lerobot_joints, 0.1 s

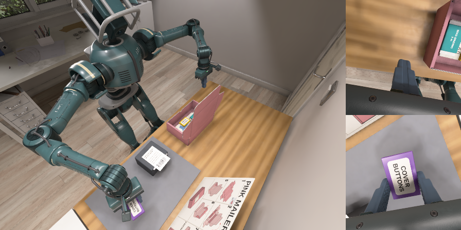R joints 88 67 -88 80 84 -83 33, 516 -471 938, 14 -5 -99, -35 -94 0, 48. L joints 105 61 -103 115 90 -82 45, 441 260 974, 16 -1 -99, -16 -99 -2, 0. Torso joints 375. Base. Camera 729 -502 1621, -37 54 -76, 83 56 -1
{"right_j1.pos": 88.1, "right_j2.pos": 66.9, "right_j3.pos": -88.4, "right_j4.pos": 79.5, "right_j5.pos": 84.5, "right_j6.pos": -82.5, "right_j7.pos": 33.3, "right_grip.pos": 43, "left_j1.pos": 105.2, "left_j2.pos": 61.0, "left_j3.pos": -102.6, "left_j4.pos": 115.4, "left_j5.pos": 89.8, "left_j6.pos": -81.6, "left_j7.pos": 44.9, "left_grip.pos": 0, "t1.pos": 374.9, "forward.pos": 0.0, "left.pos": 0.0, "turn_left.pos": 0.0}

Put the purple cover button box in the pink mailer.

{"right_j1.pos": 87.7, "right_j2.pos": 66.3, "right_j3.pos": -87.4, "right_j4.pos": 89.2, "right_j5.pos": 83.6, "right_j6.pos": -84.4, "right_j7.pos": 41.4, "right_grip.pos": 34, "left_j1.pos": 105.2, "left_j2.pos": 61.0, "left_j3.pos": -102.6, "left_j4.pos": 115.4, "left_j5.pos": 89.8, "left_j6.pos": -81.6, "left_j7.pos": 44.9, "left_grip.pos": 0, "t1.pos": 374.9, "forward.pos": -0.1, "left.pos": -0.2, "turn_left.pos": 0.0}
